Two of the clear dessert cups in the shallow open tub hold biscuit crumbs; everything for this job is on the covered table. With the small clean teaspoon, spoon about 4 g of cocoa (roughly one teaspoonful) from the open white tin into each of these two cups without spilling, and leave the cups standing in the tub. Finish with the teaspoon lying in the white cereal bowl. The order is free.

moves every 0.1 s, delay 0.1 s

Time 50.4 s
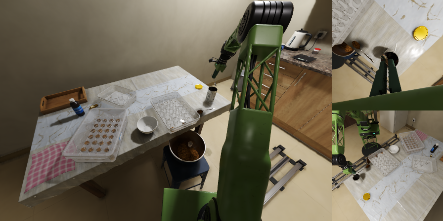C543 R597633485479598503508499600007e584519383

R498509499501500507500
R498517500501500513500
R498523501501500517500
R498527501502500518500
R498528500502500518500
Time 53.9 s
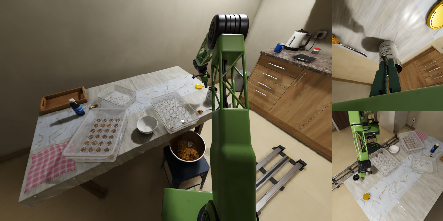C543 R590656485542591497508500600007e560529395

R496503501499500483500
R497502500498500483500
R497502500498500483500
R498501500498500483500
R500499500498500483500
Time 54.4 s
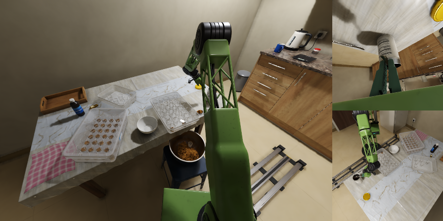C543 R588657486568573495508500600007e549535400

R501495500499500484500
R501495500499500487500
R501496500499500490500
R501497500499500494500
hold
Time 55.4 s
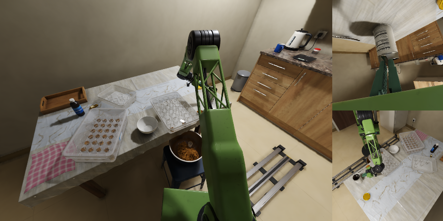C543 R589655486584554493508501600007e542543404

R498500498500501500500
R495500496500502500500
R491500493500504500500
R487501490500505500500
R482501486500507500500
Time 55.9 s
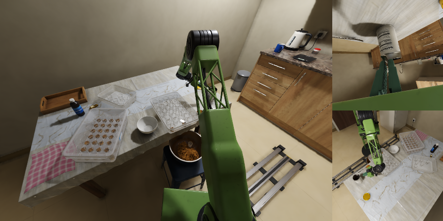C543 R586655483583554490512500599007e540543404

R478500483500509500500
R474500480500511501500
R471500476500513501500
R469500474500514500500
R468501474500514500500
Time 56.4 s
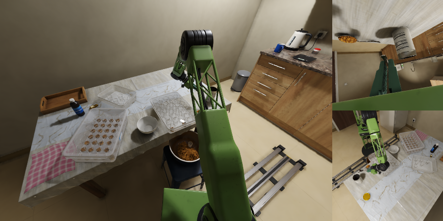C543 R572655472580555474531500595007e534543404

R469501473499515501500
R469501472499515501500
R470502473500514501500
R470502472500514500500
R470502472500514500500
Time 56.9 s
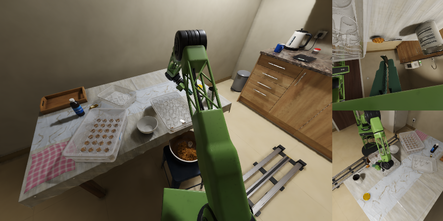C543 R555656457570556455555500584007e527543402

R470503472500515501500
R472503472500515501500
R472503472500514501500
R472503471500514501500
R472503471500515500500
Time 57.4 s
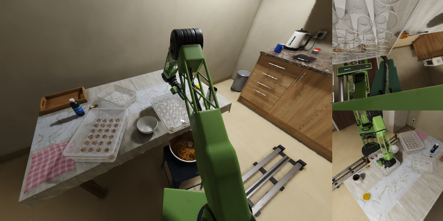C543 R539657441555556438574500567007e522541400

R473504470500515500500
R473505470500514501500
R473504469500514501500
R473505470500515501500
R474505470501514501500
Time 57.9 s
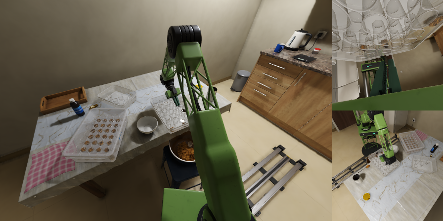C543 R523660423535556425591500542007e519537397

R476504470501513500500
R478503473500512500500
R481503477500511501500
R485503482500509501500
R489502485500507500500
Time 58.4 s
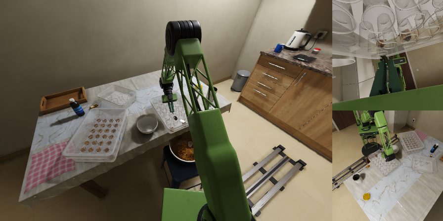C543 R512662410520557420597500524007e517533394

R493501491500504500500
R496500494500502500500
hold
R499500500500501500500
R500500500
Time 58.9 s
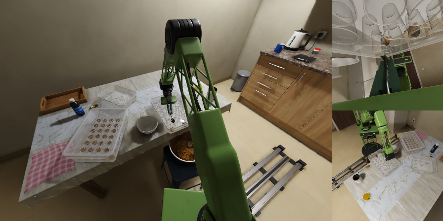C543 R509663406515557419598500519007e517532393

hold
hold
hold
hold
R499504502503500501500
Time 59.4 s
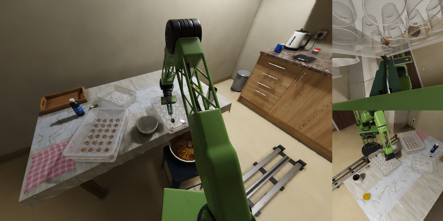C543 R509663406515557419598500518007e517532393

R499508504506500502500
R499512505510500503500
R499513506512500504500
R498508505513500507500
R498502504513499511500
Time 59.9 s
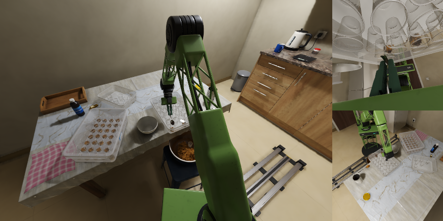C543 R509668408511570429598503518007e518529391

R498498503512499512500
R498498502512499512500
R498497502512498512500
R498496500512497512500
R498496500512496512500
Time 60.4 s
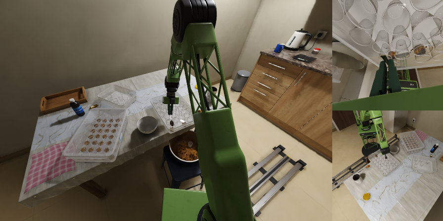C543 R508667409495585447595520524007e524518383

R498495499512496512500
R498494499512496512500
R498495499512496511500
R499494497511495510500
R500494497510495510500
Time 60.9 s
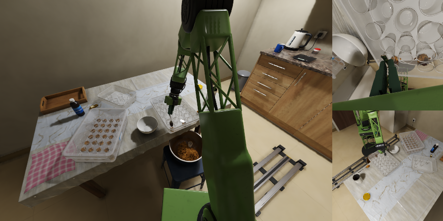C543 R506665409479592466586534538007e530507374

R499494497510495509500
R499494497509495508500
R499494496509495508500
R500495496510495508500
R500495495510494507500
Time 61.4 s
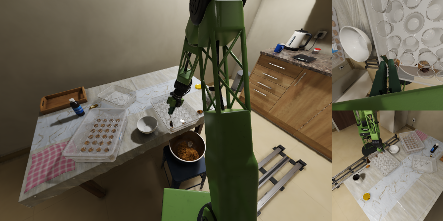C543 R506661406465592482574539554007e536500366

R500494495509494507500
R500495495509494507500
R501495495510494507500
R501495495510493507500
R501495495510493506500
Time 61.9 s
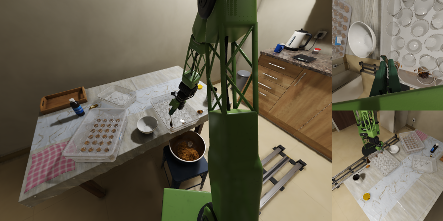C543 R506659404455589493563537568007e539497363

R500495493510493506500
R500495493509493506500
R501496494509492506500
R501497494510492505500
R501497495509494504500
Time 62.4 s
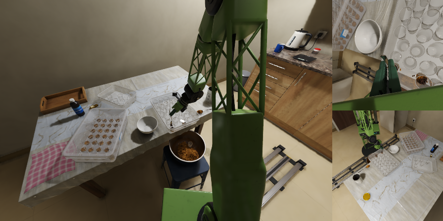C543 R507656401446584502549529582007e544494360

R500498495506496503500
R500499498503497501500
R501498500501499500500
R500494500
R500487499
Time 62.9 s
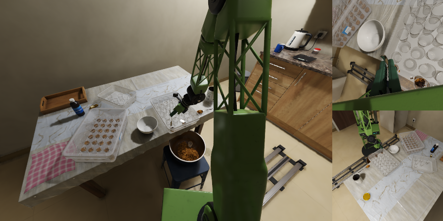C543 R507655399443582506543524587007e545494359

R500475499
R500465500
R500460500
R500462500
R500472500
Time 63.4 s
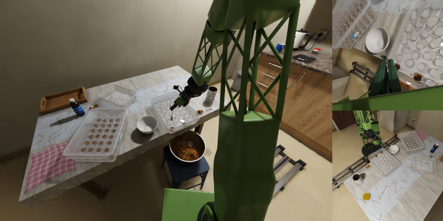C543 R507638399443582506543524587007e546484345

R500483500
R500493501
hold
R500500500
hold
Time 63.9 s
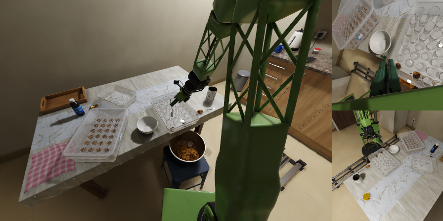C543 R507632399443582506543524587007e547480337

hold
hold
B500500504
B500500516
B500500533
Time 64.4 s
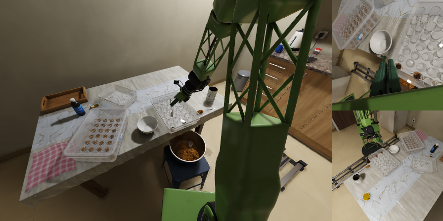C543 R507632399443582506543524587007e547480337

B500500548
B500500558
B500500564
R500500500 B500500565
B500500560
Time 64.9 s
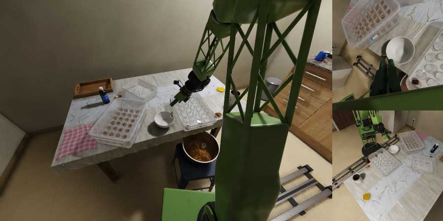C543 R507632399443582506543524587007e549480337

B500500551
B500500537
B500500521
hold
hold
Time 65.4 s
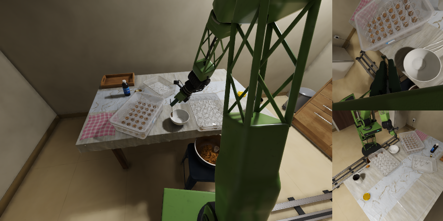C543 R507632399443582506543524587007e547480337

hold
hold
hold
R502502503498503499500
R504504508496506497500
R506507512494510495500
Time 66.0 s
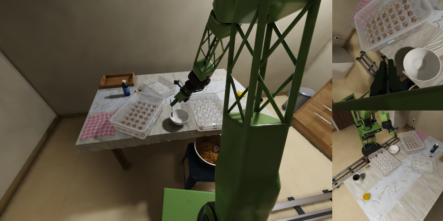C543 R507632400443582506545525586007e547480338

R508509515492513493500
R509511517491514492500
R509511517491514492500
R508511516491513491500
R509511515492513491500
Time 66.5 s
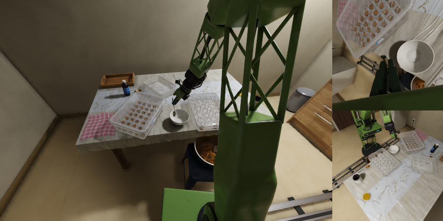C543 R512637408456589505566530569007e545483343

R509512515492513490500
R510511515491512489500
R510513515491512489500
R510513515492512489500
R509512514492512488500
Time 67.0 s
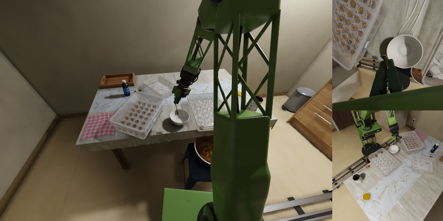C543 R517644417476597496587523544007e540490353

R509513514491511487500
R510513513492511487500
R510515513492510487500
R509523511493509488500
R508533509494507490500
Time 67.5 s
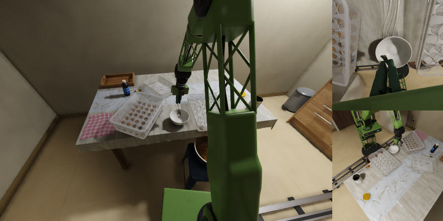C543 R523652424498599484597506522007e535500366

R505538504496504494500
R502540501
R500533499
R500524499
R500516499
